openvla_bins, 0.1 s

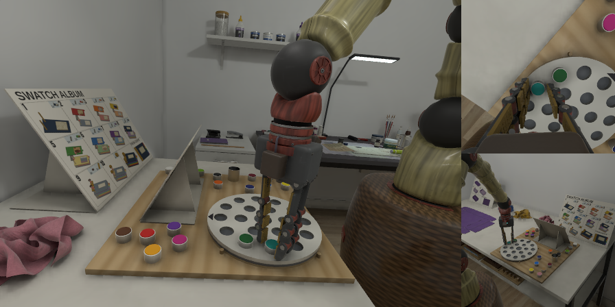R 77 149 387, -8 96 28, -72 -25 65, 34. Base. Camera 299, 8 -96 -28

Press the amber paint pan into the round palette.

123 122 126 128 126 128 65 128 128 128
